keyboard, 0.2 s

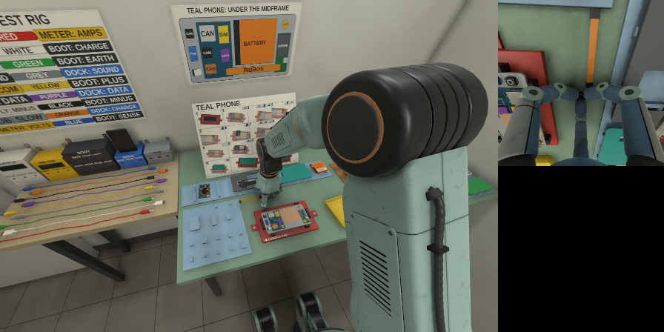R 65 594 404, 0 100 0, 24 0 97, 11, tips 0 -13 133, 12 7 133, -11 6 133. Base. Head -14 46. Camera 1396, 0 72 70, 100 0 0

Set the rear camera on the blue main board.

> x11 thumb 0 2 0 index -2 -1 -1 middle 2 -1 -1
